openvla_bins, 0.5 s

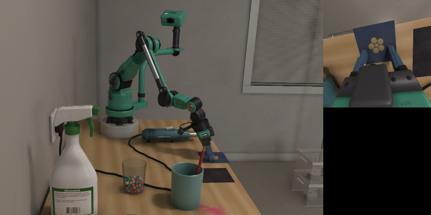R 158 154 1213, 30 91 30, 10 28 -96, 49. Camera 489, 4 -96 -27

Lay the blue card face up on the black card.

144 128 130 128 128 128 165
